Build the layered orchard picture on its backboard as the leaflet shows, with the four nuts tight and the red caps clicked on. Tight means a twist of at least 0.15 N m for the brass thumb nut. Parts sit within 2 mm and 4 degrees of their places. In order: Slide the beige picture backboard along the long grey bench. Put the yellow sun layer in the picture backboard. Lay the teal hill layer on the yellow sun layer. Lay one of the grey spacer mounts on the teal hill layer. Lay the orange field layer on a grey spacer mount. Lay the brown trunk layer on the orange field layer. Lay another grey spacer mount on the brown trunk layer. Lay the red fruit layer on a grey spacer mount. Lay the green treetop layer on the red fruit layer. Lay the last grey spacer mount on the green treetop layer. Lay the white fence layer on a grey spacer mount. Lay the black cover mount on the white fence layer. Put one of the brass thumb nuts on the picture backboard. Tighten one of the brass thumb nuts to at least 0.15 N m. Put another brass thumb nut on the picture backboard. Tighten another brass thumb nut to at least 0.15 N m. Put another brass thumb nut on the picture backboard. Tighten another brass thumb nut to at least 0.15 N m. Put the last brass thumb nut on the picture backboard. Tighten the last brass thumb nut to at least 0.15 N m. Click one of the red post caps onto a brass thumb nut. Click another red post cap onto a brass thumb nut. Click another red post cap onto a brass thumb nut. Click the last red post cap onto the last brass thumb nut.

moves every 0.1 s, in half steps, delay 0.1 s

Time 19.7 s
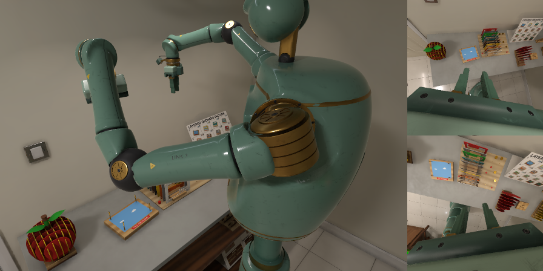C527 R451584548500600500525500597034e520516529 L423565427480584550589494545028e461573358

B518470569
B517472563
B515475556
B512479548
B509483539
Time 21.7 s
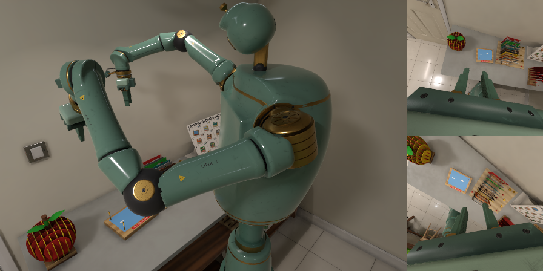C527 R405595532500600500495500600034e476523533 L414576408467584542572494569028e470576345

R500548498e496542497 L502550498e501536484
R502544498e498540498 L500544498e501534488
R502544500e498540500 L500542500e500532490
R502542500e498540500 L502542500e500532490
R500540500e498540500 L502540500e500534490
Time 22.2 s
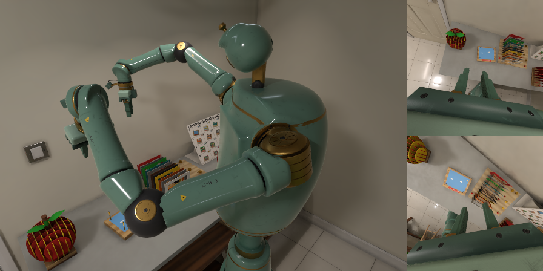C527 R405608532500600500495500600034e475534532 L414590408467584542572494569028e470586341

R500540500e498538498 L500540500e500534492
R500538500e498538498 L500538500e497532493
R502540500e498540500 L502540500e498534491
R502542500e498540500 L502542498e498536491
R502544500e498540500 L500544498e498538491
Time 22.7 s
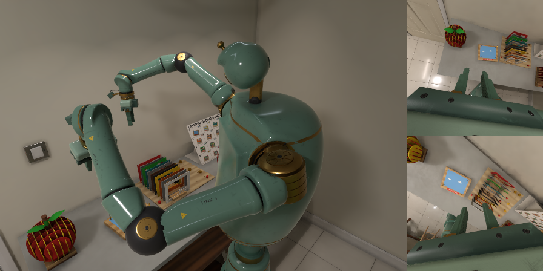C527 R405620533500600500495500600034e475545532 L414601408467584542572494569028e470595339

R500544498e498542500 L500544500e498538491
R500542498e498542500 L502542500e497536493
R500542500e498542502 L502542500e497538493
R500544500e496540501 L500544500e498538491
R502542500e496538501 L500542498e498536491
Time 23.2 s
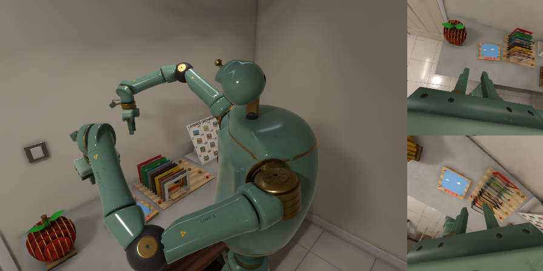C527 R405632532500600500495500600034e475557532 L414614408467584542572494569028e469606337

R502538500e498536500 L500538498e495534493
R502540498e498540502 L502540500e495536493
R500540498e498540502 L502540500e495536493
R500542500e496540501 L500542500e495536493
R502544500500500498500e496540501 L500544500e495536493
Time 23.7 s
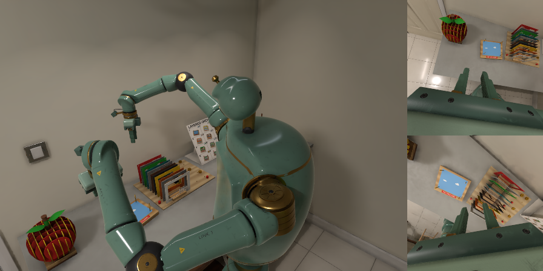C527 R405645532500600500495500600034e474569533 L413627408467584542572494569028e468618334

R502540500e498538502 L500540500e495534493
R500534500e500534502 L500534500e493532492
R500536500e500534502 L502538500e493534492
R502540500e500536502 L502540500500500498500e494534491
R500540500e500536502 L500538498e494534491
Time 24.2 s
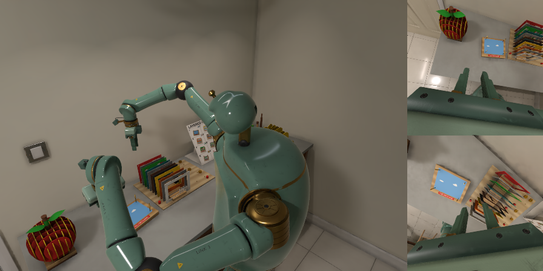C527 R405656533501600500495500600034e474580533 L413638408467584542572494569028e466627332

R500538500e500536502 L500538498e493534492
R502538498e499536504 L502538500e494534491
R502540498e499536504 L502540500e494534491
R500538500e500534502 L502538500e494532491
R500538500e500534502 L500536500e492532490
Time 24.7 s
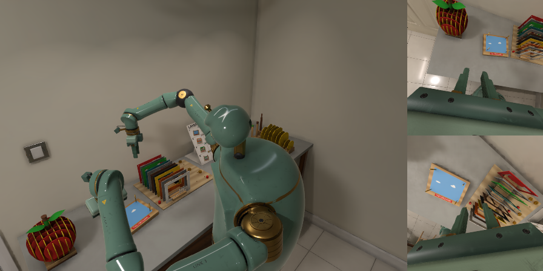C527 R405666532501600500495500600034e473588534 L413648408467584542572494569028e465635330

R502538500e500534502 L500538500e492532490
R502538500e499534504 L502538500e492532488
R500534500e499532504 L502534500e492528488
R502530500e502530502 L502530498e492524490
R502522498e504528501 L502524498e492520490
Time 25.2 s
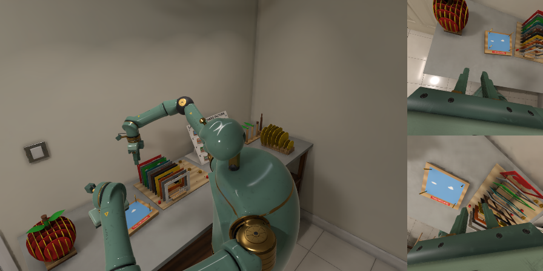C527 R405677533501600500495500600034e473599535 L413659408467584542572494569028e462644327

R502514498e504518501 L502516500e494510491
R502508500500500502500e502508500 L502508500500500502500e499500494
L504500501e501496496
L504500501
hold
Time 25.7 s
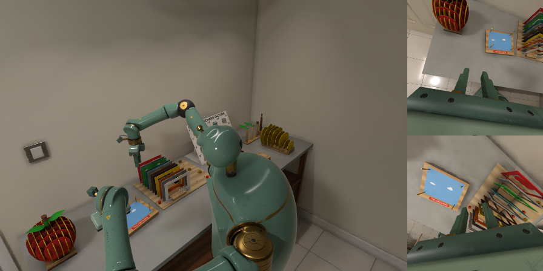C527 R405679533499600500495500600034e474601535 L414661408466584542572495569028e462645326

hold
hold
R498516489
R492536480
R486556470
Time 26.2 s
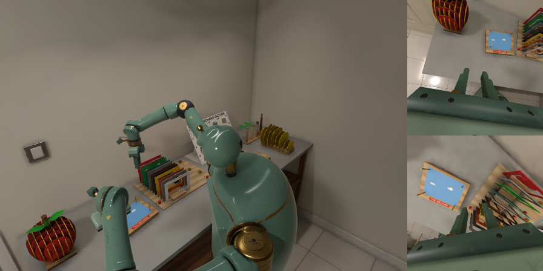C527 R404683530500600500496500600034e472603534 L414661408466584542572494569028e462645326

R482568461
R480574457500500500500e458540495
R481576455e458546495
R482572459
R483564464
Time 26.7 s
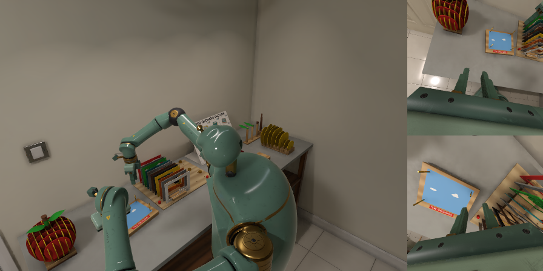C527 R399703519501600501496500600034e460613531 L414661408467584542572494569028e462645326

R487546473
R493528484e486522499
R498512491e494518507
Re502512511
hold
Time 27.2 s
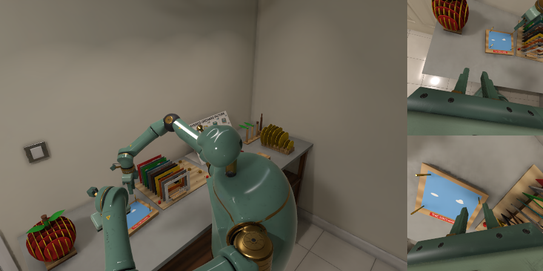C527 R397710515500600500495500600034e457618530 L414661408467584542572494569028e462645326

R500500500
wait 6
R500498500
hold
hold
R507518508
R511538515
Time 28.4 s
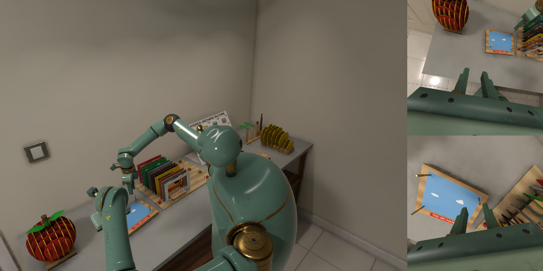C527 R397710515500600500495500600034e457618531 L414661408467584542572494569028e462645326

R509548516500502500500
R506550511
R505550505
R502548500
R500540500
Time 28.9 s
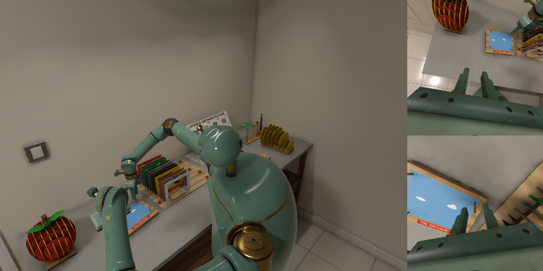C527 R398723518500600500496500600034e454625532 L414661408467584542572494569028e462645326

R502532500
R502518500
R500506500
hold
hold
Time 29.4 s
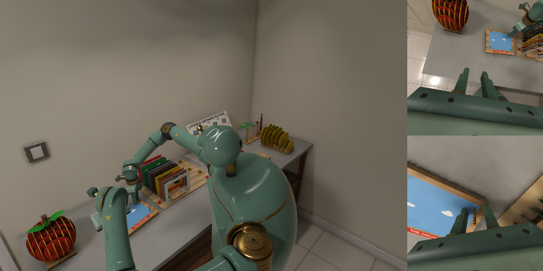C527 R398731518500600500496500600034e452629531 L414661408467584542572494569028e462645326

R502500500500500500466
hold
hold
hold
hold
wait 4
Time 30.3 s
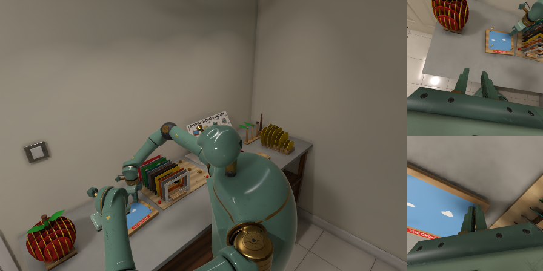C527 R398731518500600501496499600005e452629531 L414661408467584542572494569028e462645326

hold
R502484500
R502464500
R506440489
R517424475498502500500
R541436451502504498500e524448501
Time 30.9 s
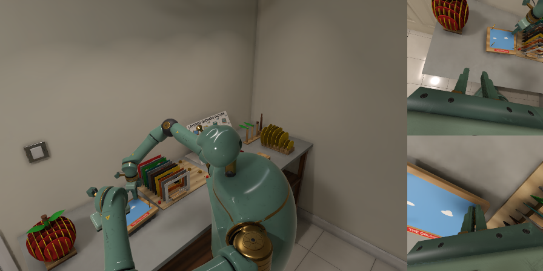C527 R399723517500600503496497600005e454624531 L414661408467584542572494569028e462645326

R562458429504506499500e522464505
R570472419506508499500e517478506
R573472417506508499500e514488509
R573470417504506499500e507496506
R571470417504506499500e498500498
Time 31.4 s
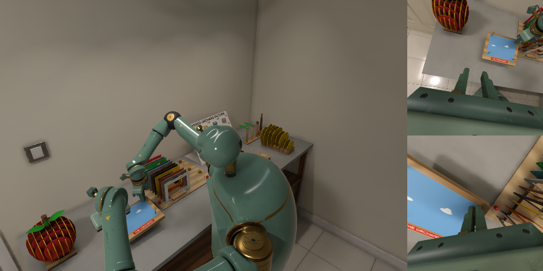C527 R418712496501599514503486599005e458614529 L414661408467584542572494569028e462645326

R570474419504508499500e491508494
R567476424504508499500e486506487
R551480441502504500500e486510487
R535484460500502500500e491514496
R519490479
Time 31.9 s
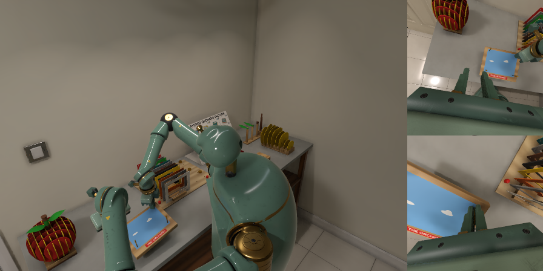C527 R433708480502598522508478597005e454614525 L414661408467584542572494569028e462645326

R506494491
hold
hold
hold
R502496498494502501500
